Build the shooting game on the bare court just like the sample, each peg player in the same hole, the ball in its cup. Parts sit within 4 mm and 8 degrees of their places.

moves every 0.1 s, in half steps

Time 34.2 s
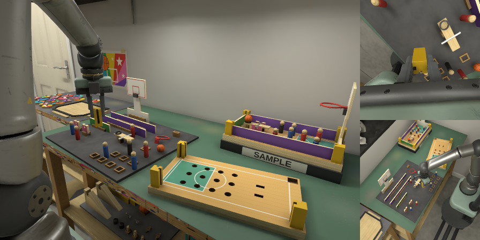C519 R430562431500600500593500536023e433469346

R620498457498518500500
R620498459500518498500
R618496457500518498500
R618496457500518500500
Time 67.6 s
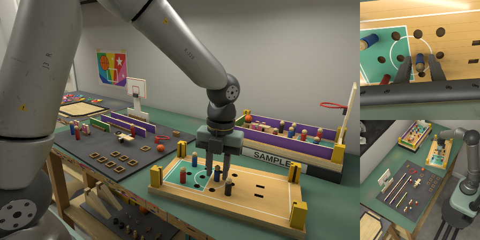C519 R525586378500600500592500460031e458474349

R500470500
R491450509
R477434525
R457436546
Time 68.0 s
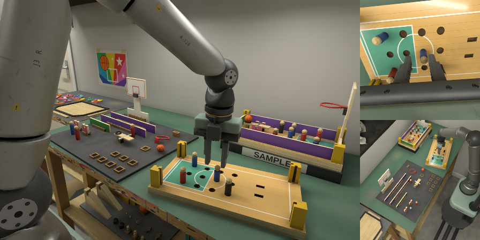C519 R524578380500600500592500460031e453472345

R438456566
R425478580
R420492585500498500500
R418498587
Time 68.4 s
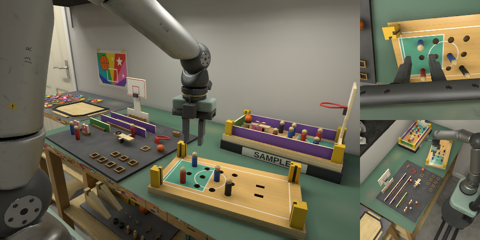C519 R508570397501600500592499461031e446470344

R418498587
R418498587500498502500
R418500587
R418500587
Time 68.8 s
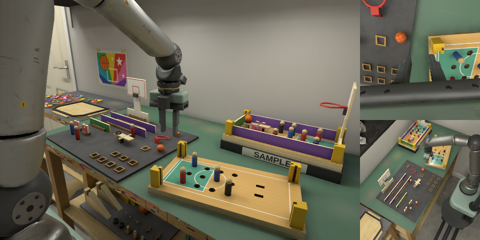C519 R490569416500600500592500462031e444471349

R418500587
R418500589
R420500587500498500500
R420500585
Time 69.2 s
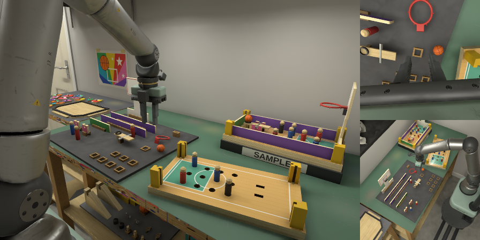C519 R472569435500600499593499462031e442473358

R422502584e482520553
R427510578
R438518566
R457524546502498502500
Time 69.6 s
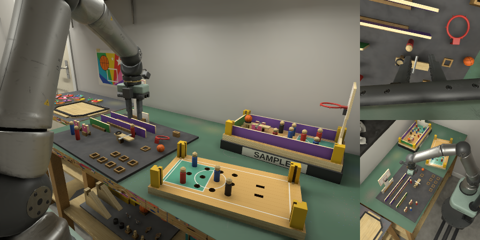C519 R456571452500600499593499463031e439478370

R477526523
R493518507
R500508502
hold
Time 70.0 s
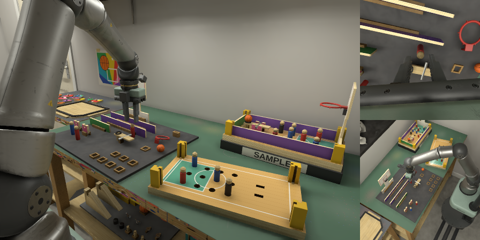C519 R453575455500600500593500463031e439480373

hold
hold
R500506500500518500500
R500516500500534498500
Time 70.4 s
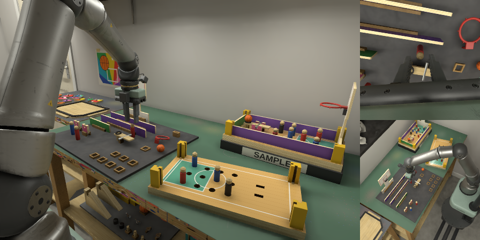C519 R453576455500600500589500455031e439480374

R500532502500536498500
R502542502500528500500
R502540500500516500500
R500530498
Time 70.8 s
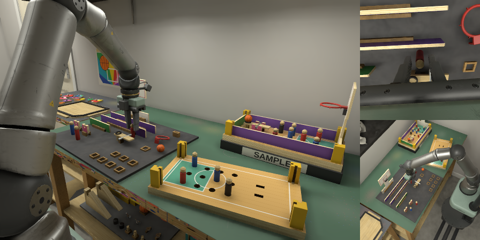C519 R453584455500600500580500440031e438482377

R498518500
hold
hold
hold
R502498500500500500468
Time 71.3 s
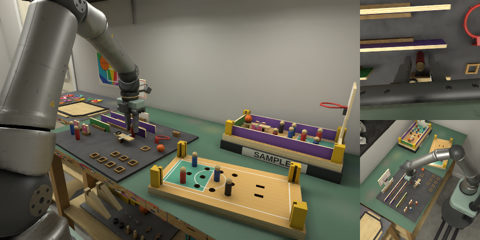C519 R453586455500600500580500440031e438483378

hold
R500500500
hold
R500490500
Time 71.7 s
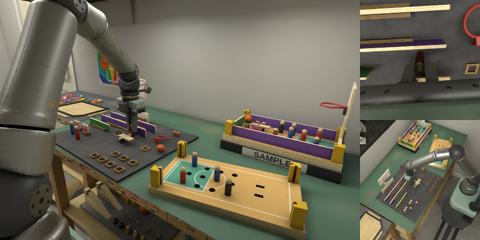C519 R453586455500600500580500440014e438483378

R500472500
R514458484500504500500
R537454457500510500500
R558462432500514502500
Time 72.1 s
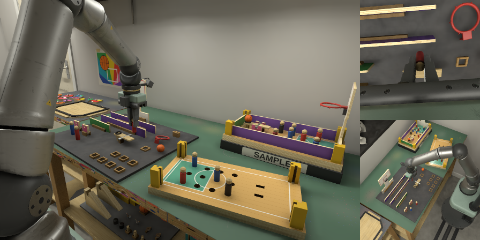C519 R455579453501600500579500439014e438479372

R571476419500516502500
R576486412498518500500
R577490410498520500500
R577492410500520500500
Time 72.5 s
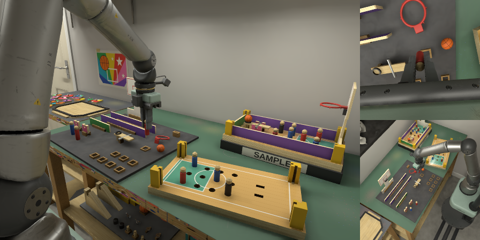C519 R473574432499600500569501428014e441474359

R579494410500520498500
R577494410498520498500
R577492410498520500500
R577492410500520500500
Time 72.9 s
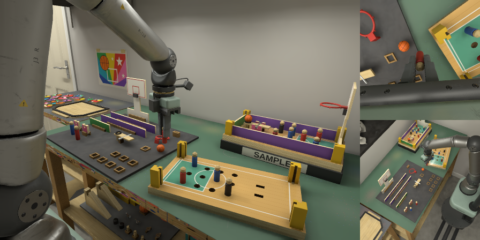C519 R490572412500600500557500418014e442471349

R577494410500520500500
R576496412498518500500
R572496414498518500500
R567502423500518498500
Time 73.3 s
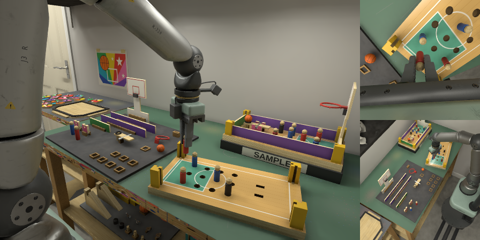C519 R507571393499600500545500410014e445470343

R558512432500516498500
R542522450500510500500
R521524475500504500500
R507518493
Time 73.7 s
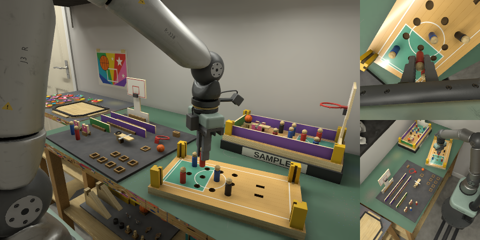C519 R516575382500600501537501407014e448471344

R502508500
R500502500
hold
hold
R500518500
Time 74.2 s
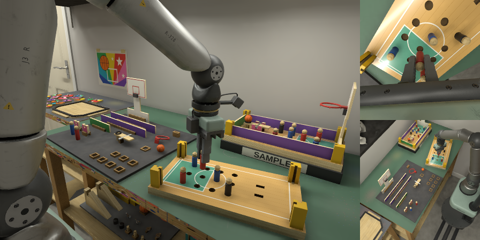C519 R516576382500600500537500407014e448471344

R500534500
R500532500
R500520500
R500512500
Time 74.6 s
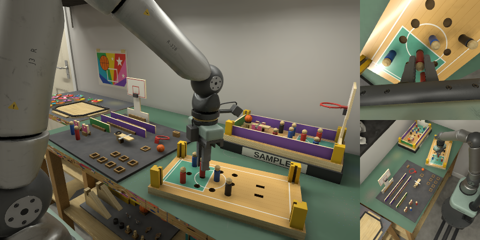C519 R516582382500600500537500407014e451472347

R502512500
R500516500
R500520500
R500514500
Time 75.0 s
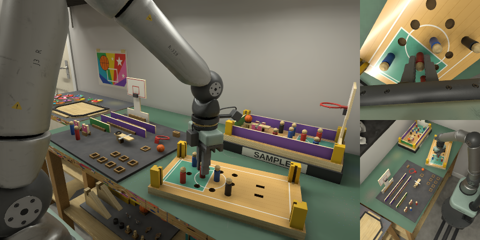C519 R516586382500600500537500407014e452472348

hold
hold
R500504498500500500517
hold
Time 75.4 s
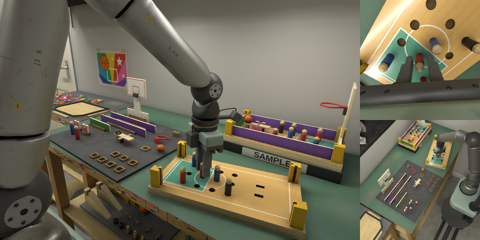C519 R516586382500600500537500407026e452472348

hold
hold
R500490502
R500472502
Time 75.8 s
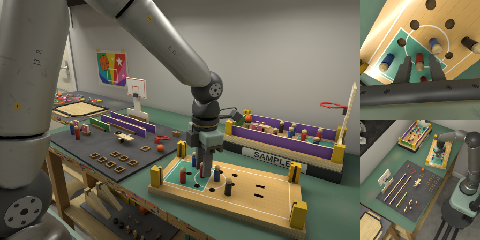C519 R516586382500600500537500407031e452472348

R489450505
R470430516
R444434533
R419458546
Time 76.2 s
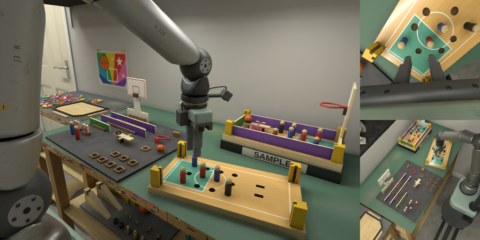C519 R507572387500600501537500407031e444469341

R404480554
R399490559
R397498559
R397500559500498502500
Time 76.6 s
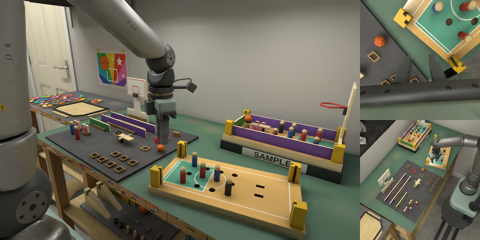C519 R488570398501600500537500407031e438468336

R397500559
R395500561
R395500561
R397498559
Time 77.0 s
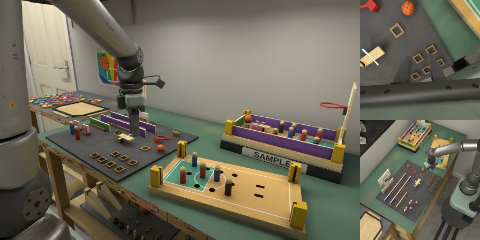C519 R462570413500600500538500407031e435468337

R397498559500498500500
R397500559
R395500561
R397498559
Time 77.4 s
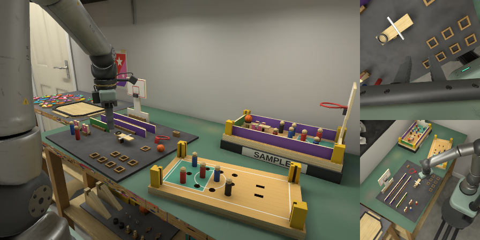C519 R439569426501600500539500408031e433469345

R397500559
R397500559500498502500
R399502559e475516558
R400504557
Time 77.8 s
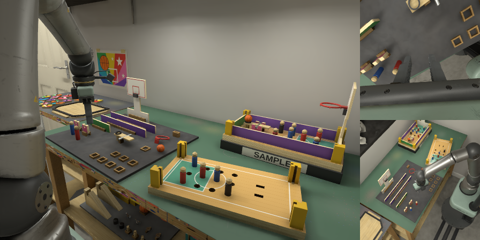C519 R416570439500600500539500408031e429472357

R406510552
R421516546
R444522533
R472526518
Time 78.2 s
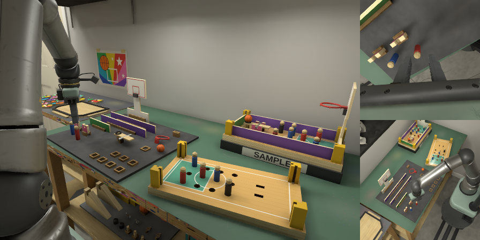C519 R402573447500600500539500408031e424477368

R493520505
hold
R500500500
hold
hold
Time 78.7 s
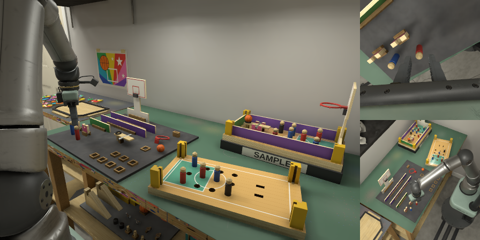C519 R400575448500600500539500408031e423478370

R500514502
R500526504
R500538504
R500542500
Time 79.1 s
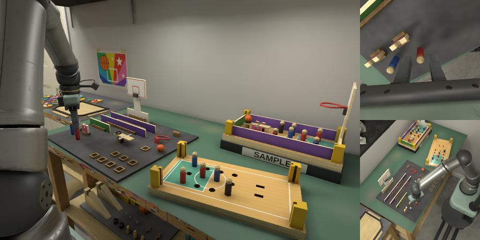C519 R400580449500600500539500408031e423479372

R500534500
R500522500
R502512500
hold
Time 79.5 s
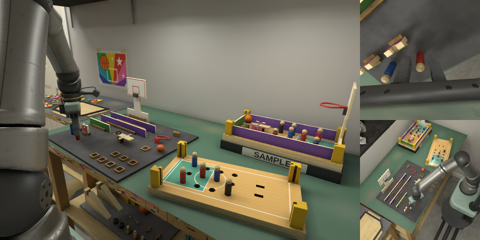C519 R401586449500600500539500408031e422480374

hold
hold
R498500500500500500468
hold
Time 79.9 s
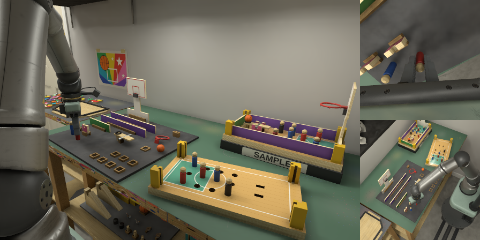C519 R401586449500600500539500408015e422480374

hold
hold
R500496500
R502478500
R508458497
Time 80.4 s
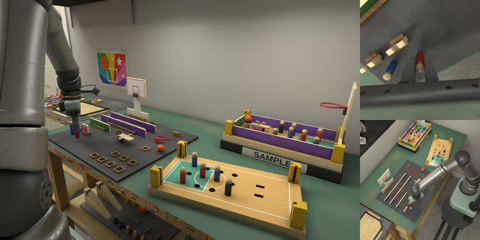C519 R401583449500600500539500408014e423480373

R540452481
R576454464
R601464453
R609478450
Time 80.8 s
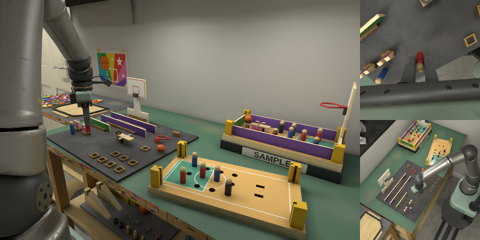C519 R415574442500600501539501408014e428474362

R612486448
R616486447
R614486447
R616486445498502498500
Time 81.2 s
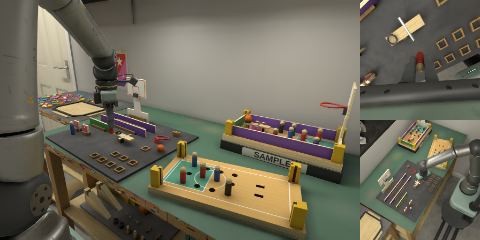C519 R443571429499600500539500408014e433470351

R616486445
R614488447
R614488447
R614486447500502500500
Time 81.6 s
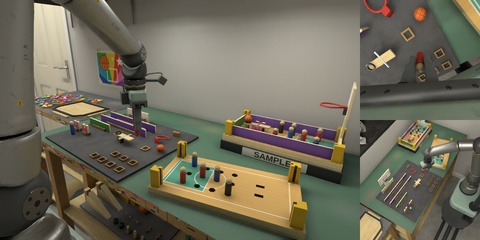C519 R466569419500600500539500408014e437469343

R614486447
R616488447
R616488447
R614486447
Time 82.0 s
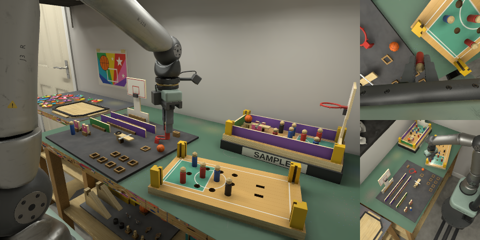C519 R491566407499600500538500408014e441469342

R614486445
R614488447500502498500
R614490447
R612492448
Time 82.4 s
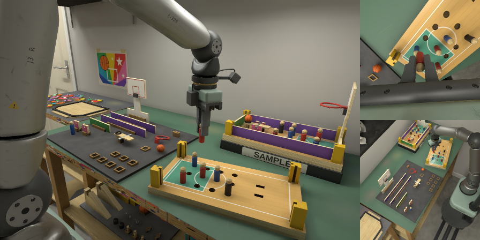C519 R519563394500600500537500407014e448471346

R605506451
R594524458
R571544469
R546558478
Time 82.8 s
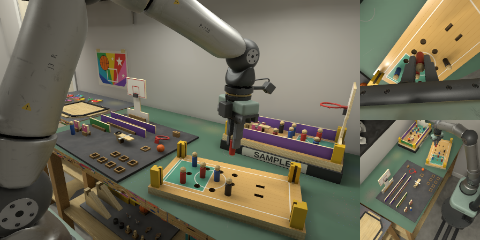C519 R537569385500600500537500407014e460475352

R521554489
R508538497
R500518500
hold
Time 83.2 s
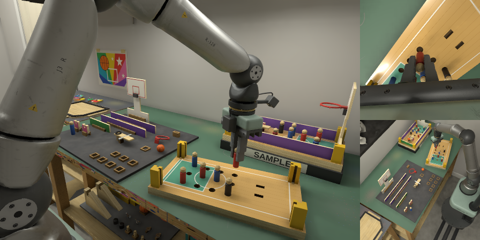C519 R539576384500600500537500407014e464478354

hold
hold
hold
R500518500
R500534500
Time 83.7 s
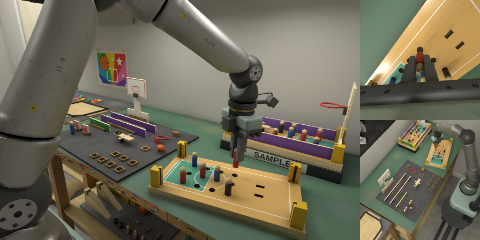C519 R539576384500600500537500407014e464478354

R500532500
R500520500
R500512500
R500512500
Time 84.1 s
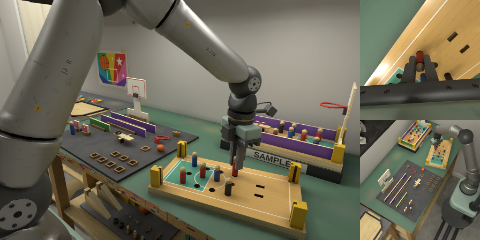C519 R539583384500600500537500407014e466479356

R500516500
R500520500
R500514500
hold
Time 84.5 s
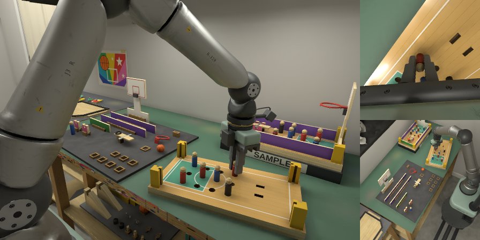C519 R539586384500600500537500407014e467480357

hold
R500502500500500500517
hold
hold
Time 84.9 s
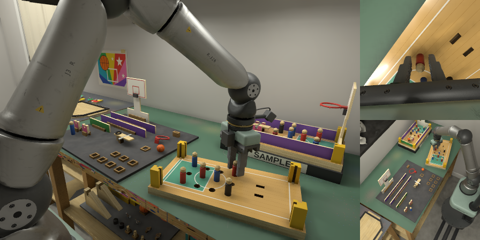C519 R539586384500600500537500407031e467480357

hold
R500488500
R500468500
R487448506
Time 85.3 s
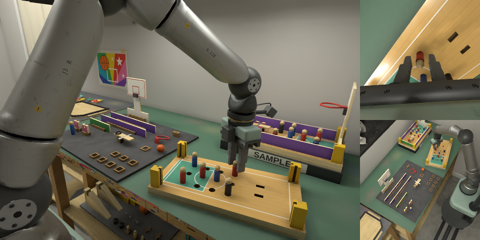C519 R539583384500600500537500407031e466479356

R464432519
R436436534
R411458545
R398480553
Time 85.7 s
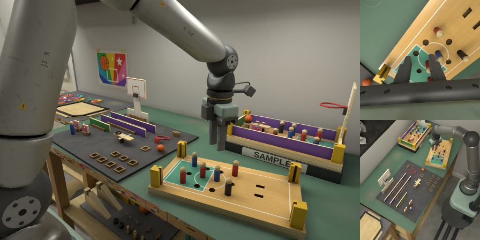C519 R526571391500600500537500407031e455473351

R392492556
R390498556
R388500558
R388500558500498502500
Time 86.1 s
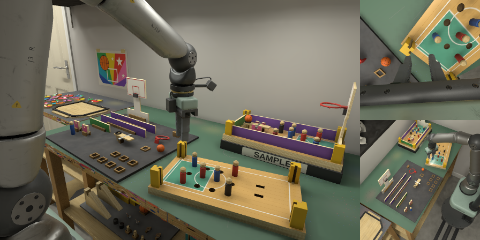C519 R502570404501600500537500407031e445470346

R388500556
R388500556
R388500556
R390498558
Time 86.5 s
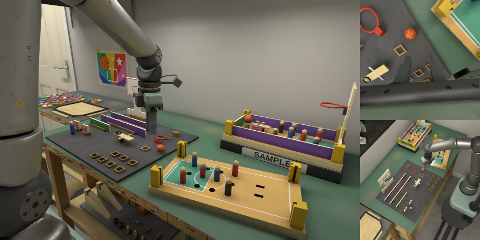C519 R474570418500600500538500407031e439470345

R388498558500498500500
R388500558
R388500556
R390500556
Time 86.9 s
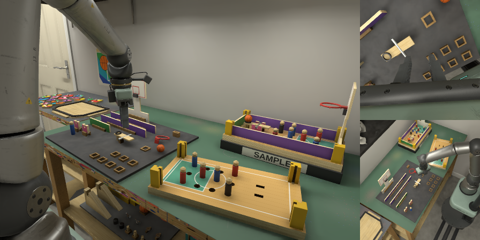C519 R450570430501600500539499408031e435470350

R390500556
R388500556
R388500558
R388500558e468520550
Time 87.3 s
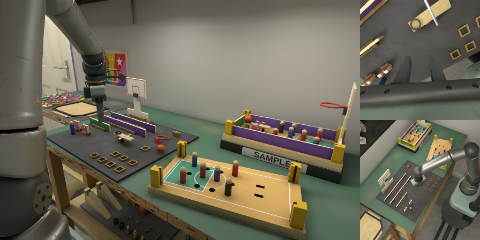C519 R425569443500600499539499408031e431473359

R390500556
R390500556500498500500
R394502555
R401510551
